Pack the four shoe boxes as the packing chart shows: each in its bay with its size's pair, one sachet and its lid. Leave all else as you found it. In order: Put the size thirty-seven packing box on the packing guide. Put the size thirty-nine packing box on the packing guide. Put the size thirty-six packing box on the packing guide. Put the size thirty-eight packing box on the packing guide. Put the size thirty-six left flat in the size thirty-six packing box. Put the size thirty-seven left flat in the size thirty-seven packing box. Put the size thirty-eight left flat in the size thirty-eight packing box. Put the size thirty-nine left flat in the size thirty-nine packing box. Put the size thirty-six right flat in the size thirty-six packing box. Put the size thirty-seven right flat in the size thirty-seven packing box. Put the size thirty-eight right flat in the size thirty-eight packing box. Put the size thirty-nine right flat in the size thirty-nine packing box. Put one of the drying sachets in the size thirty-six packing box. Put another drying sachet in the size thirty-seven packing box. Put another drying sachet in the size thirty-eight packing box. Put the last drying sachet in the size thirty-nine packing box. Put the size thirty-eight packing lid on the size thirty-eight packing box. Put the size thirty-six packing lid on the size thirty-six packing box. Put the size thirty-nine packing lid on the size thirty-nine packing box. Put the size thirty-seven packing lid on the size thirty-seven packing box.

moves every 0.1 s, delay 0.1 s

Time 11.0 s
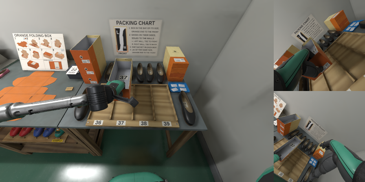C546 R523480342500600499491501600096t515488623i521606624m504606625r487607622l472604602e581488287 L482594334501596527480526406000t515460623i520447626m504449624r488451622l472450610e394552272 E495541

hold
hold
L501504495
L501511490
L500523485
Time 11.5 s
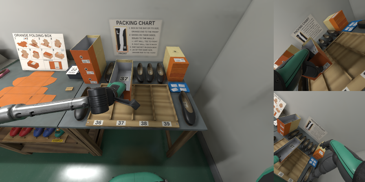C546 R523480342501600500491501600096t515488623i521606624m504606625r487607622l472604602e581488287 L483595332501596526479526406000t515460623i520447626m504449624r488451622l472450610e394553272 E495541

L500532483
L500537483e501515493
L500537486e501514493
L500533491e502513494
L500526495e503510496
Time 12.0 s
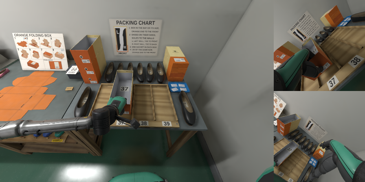C546 R523480342501600499491501600096t515488623i521606624m504606625r487607622l472604602e581488287 L483611324501597526480526406000t515460623i520447626m504449624r488451622l472450610e394560269 E495541

L500519498
L500513499
L500509500
L500505500
L500502500
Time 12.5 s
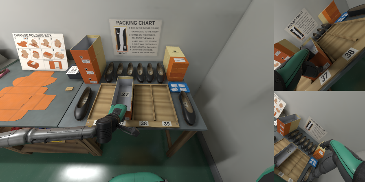C546 R523480342501600500491501600096t515488623i521606624m504606625r487607622l472604602e581488287 L484622323501597526480526406000t515460623i520447626m504449624r488451622l472450610e396564267 E495541

hold
hold
L500499500500499500500t500492497i500506497m501502499r500501499
Lt500501500i500501500m500501500r500501500
Li500499500m500499500r500499500l500499500
Lt500501500i500498500m499498500r500498500l500498500
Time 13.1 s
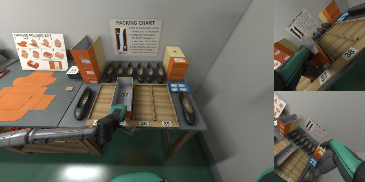C546 R523480342500600499491501600096t515488623i521606624m504606625r487607622l472604602e581488287 L484622323501597526480526405000t515461624i520447626m504449624r488451621l472450610e396564267 E495541

L500499499t500501500i500498500m500497500r500497500l500497500
L500497500t500502500i500497500m500497500r500496500l500496500
L500493500t500509500i500490500m500490501r500489500l500489500
L500486500t500511501i500488500m500488501r500484501l500485500
L500475500m500489501r500488500l500489500
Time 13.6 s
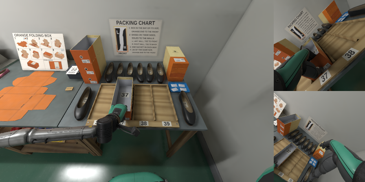C546 R523480342500600500491501600096t515488623i521606624m504606625r487607622l472604602e581488287 L484620323501597526480526405007t515465624i520442626m504444624r488446622l472445609e396564267 E495541

L500466500r500492500l501492500e495485505
L496460504l500495500e493480505
L491458510e490478501
L481460520e486476496
L472463530
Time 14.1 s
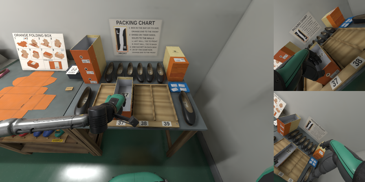C546 R523480342500600499491501600096t515488623i521606624m504606625r487607622l472604602e581488287 L482603325501596526480526405026t515474625i520432626m503433625r488432622l472431610e392556269 E495541

L465466536
L461466540
L459466541
L460466541
L460467541e495482496
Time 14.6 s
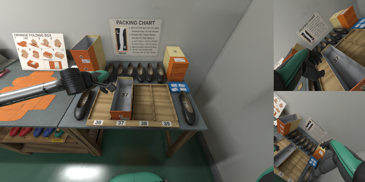C546 R523480342500600500491501600096t515488623i521606624m504606625r487607622l472604602e581488287 L463584344501597526480526405026t515474625i520432626m504433625r488432622l472430609e384543263 E495541

L460467541e498483500
L460467541
L460467541
L460466541
L460468541
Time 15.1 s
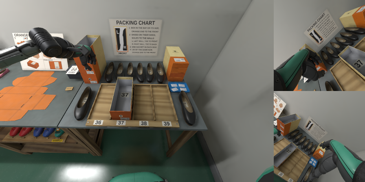C546 R523480342500600500491501600096t515488623i521606624m504606625r487607622l472604602e581488287 L441566367501597526480525405026t515474625i520432626m504433625r488432622l472430609e384536263 E495541

L462474543
L465483546
L470495548501499501500e526494528
L475505548
L482508538
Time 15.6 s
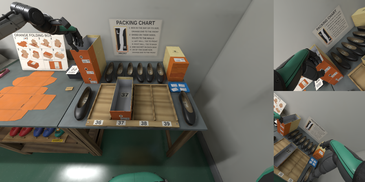C546 R523480342501600500491500600096t515488623i521606624m504606625r487607622l472604602e581488287 L421555391501597526480525405026t515474625i520432626m504433625r488432622l472430609e393532276 E495541

L488508525
L494504512
hold
hold
hold
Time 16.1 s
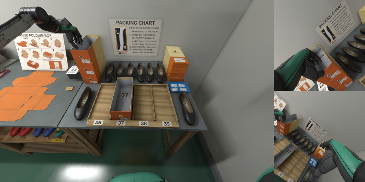C546 R523480342501600500491501600096t515488623i521606624m504606625r487607622l472604602e581488287 L415557403500596526481526405026t515474625i520432626m504433625r488432622l472430609e404531285 E495541

hold
hold
L500505500t500493499i501507499m500505500r500505500l500505500
L501512500500501500500
L501520501r500505500l500506500
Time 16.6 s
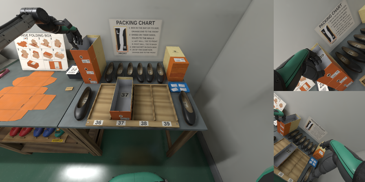C546 R523480342500600499491501600096t515488623i521606624m504606625r487607622l472604602e581488287 L415558403500596526481526405025t515473625i521433626m504434625r488433622l472431610e404532284 E495541

L501527501t500496500i500505500m500505500r500505500l500506500
L500531500500501500500m500505500r500505500l500506500
L500532500t499498500i500504500r500505500l500506500
L500526500t499497500i500505500m501505500r500506500l501506500
L500519499t500496500i500505500m500505500r500505500l501506500
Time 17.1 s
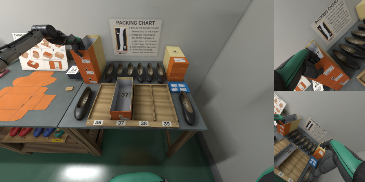C546 R523480342501600499491501600096t515488623i521606624m504606625r487607622l472604602e581488287 L416573403500596526479526406009t515466624i521442625m504442625r488441622l472440610e404538284 E495541

L500510499i500505500m500505500r500506500l500505500
Lt500496500i500505500m500505500
L500500500i499500500
Lt501493498i499505498m500501499r500504500l500503500
Lt502485494i499508496m500502498
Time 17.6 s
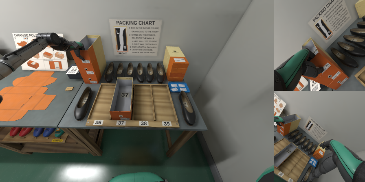C546 R523480342500600500491501600096t515488623i521606624m504606625r487607622l472604602e581488287 L416578403500596526479526406000t515463625i521446626m504449625r488448622l472447610e404541284 E495541

Lt502480491i499512495m500504497
hold
L501497500i499513495m501505498r501504498l501502499
L501492500r501505498
L502486499e498492500
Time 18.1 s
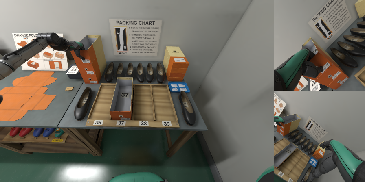C546 R523480342501600499491501600096t515488623i521606624m504606625r487607622l472604602e581488287 L416578403500596526479526406000t515460623i520447626m504449625r488451622l472450610e404541284 E495541

L508481494t501481493r500503498e492490496
L516479487e485491490
L531483478
L543489470
L551496466
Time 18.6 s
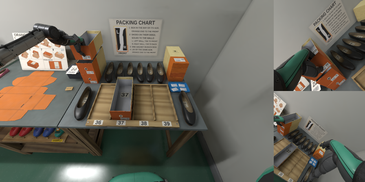C546 R523480342501600499491501600096t515488623i521606624m504606625r487607622l472604602e581488287 L423569398500596527479526406000t515460624i521447626m504449625r487452621l473451609e399537280 E495541

L555501465
L558508467
L559512471e504504503
L560515473e510505508
L559517474500500500500e514508511
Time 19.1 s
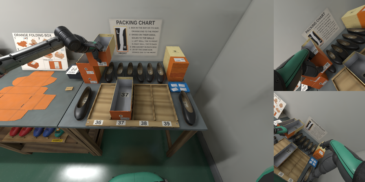C546 R523479342501600499491501600096t515488623i521606624m504606625r487607622l472604602e581487287 L453571380500596527479526406000t515460624i521447626m504449625r487452621l473451609e395538277 E495541

L559518474e519510514
L559518474e523511516
L559517473e526511516
L559517472e531512517
L558514471e533510516
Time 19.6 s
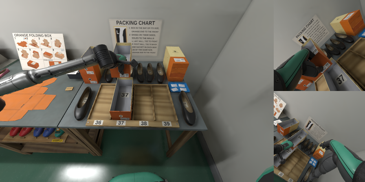C546 R523480342501600499491501600096t515488623i521606624m504606625r487607622l472604602e581488287 L485581366500596526479526406000t515460624i521447626m504449625r487452621l473451609e406543285 E495541

L557513469e536510515
L557511468501500500500e539510514
L557511466e543510512
L557511466e546510509
L556510467e549509506
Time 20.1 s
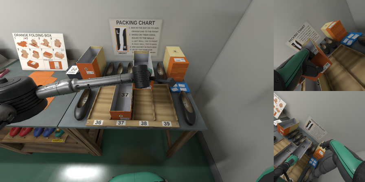C546 R523480342501600499491501600096t515488623i521606624m504606625r487607622l472604602e581488287 L516588349501596527480526406000t516460624i521447626m504449625r487452621l473451609e426549293 E495541

L554510468e549508503
L549510471e547507499
L538507478e536505497
L525504485e524503497
L511502492
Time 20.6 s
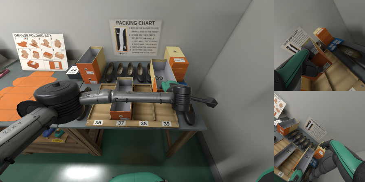C546 R523480342500600500491501600096t515488623i521606624m504606625r487607622l472604602e580488287 L543594334500596526480526406000t515460624i521447626m504449625r487452621l473451609e451553294 E495541

hold
hold
Lt500481492i499513494m500503498r501502499
L500500499
L501504495
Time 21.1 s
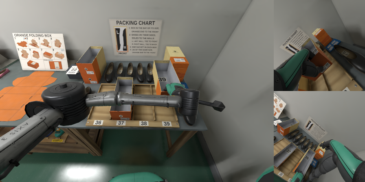C546 R523480342501600499491501600096t515488623i521606624m504606625r487607622l472604602e581488287 L546594332501596526480526406000t515460624i521447626m504449625r487452621l473451609e454553294 E495541

L501511490501501500500
L500522485e499520493
L499531483500501500500e498533487
L500536483e499539482
L500537486e500538480
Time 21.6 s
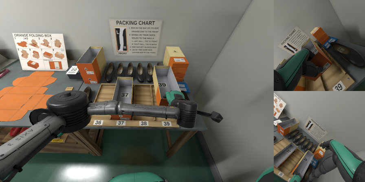C546 R523480342500600499491501600096t515488623i521606624m504606625r487607622l472604602e581488287 L546603326501596527478526406000t515460624i520447625m504449625r488452621l473451609e454562290 E495541

L500533491e500531481
L500527495e500523483
L500519498e500514489
L500513499
L500508500
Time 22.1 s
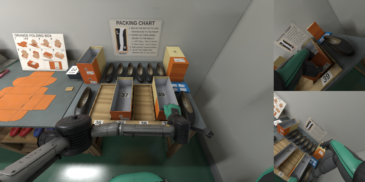C546 R523480342500600500491500600096t515488623i521606624m504606625r487607622l472604602e581488287 L546619322501596526478526406000t515460624i520447625m504449625r488452621l473451609e454577282 E495541

L500505500
hold
Lt500481492m500503499r500501500
hold
hold
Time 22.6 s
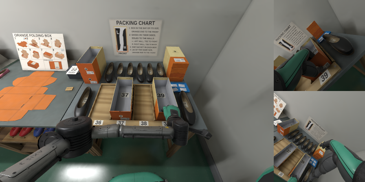C546 R523480342501600500491500600096t515488623i521606624m504606625r487607622l472604602e581488287 L547622322501596527478526406000t515460624i520447625m504449625r487451622l473451609e454577281 E495541

Lt500491496i500507497m500502499
L500500500t501500500i500501500m500500499r500500499
Lt500501500i500499500m500499500r500499500l500499500
Lt500501500i500498500m500498500r500498500l499498500
Lt500502500i500498500m500497500r500497500l500497500
L500498500t500503500i500497500m500497500r500497500l500496500
L500493500t500510500i500491500m500490500r500487500l500490500
L500486500t500511500i500489499m500487500l499486500
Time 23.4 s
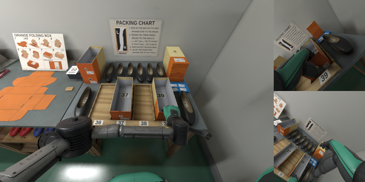C546 R523480342500600500491501600096t515488623i521606624m504606625r487607622l472604602e581488287 L546621322501596527478526406003t515463624i520443626m504446625r487448622l472448609e454577281 E495541

L500476500i500491500r501492499l500486500
L499467500m500494501r500492500l500490500
L494463503i501499500l501494500e495487510
L487463507
L473470514
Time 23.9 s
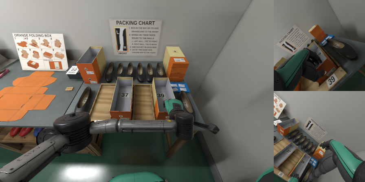C546 R523480342500600500491501600096t515488623i521606624m504606625r487607622l472604602e581488287 L545608323501596527478527406026t515474624i520433626m504433625r488434622l472431609e453574284 E495541

L460478520
L450483525e454491504
L445486527e449489500
L442487529e449489496
L442487529499499500500e451489492
